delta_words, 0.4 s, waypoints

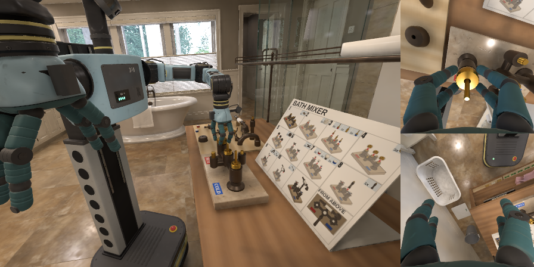R -187 112 212, 0 100 0, 29 0 96, 112, tips 19 -66 131, 19 66 131, -19 66 131, -19 -66 131. L 70 293 685, 0 100 0, 35 0 -94, 31, tips 19 23 131, 19 -24 131, -19 -23 131, -19 23 131. Base. Camera 416, -2 36 93, 100 7 0

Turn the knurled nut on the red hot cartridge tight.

R right 0 tipaway 0 L up 1 ccw 18 open 4t500503500i500498500m500497500r500503499 B500500500
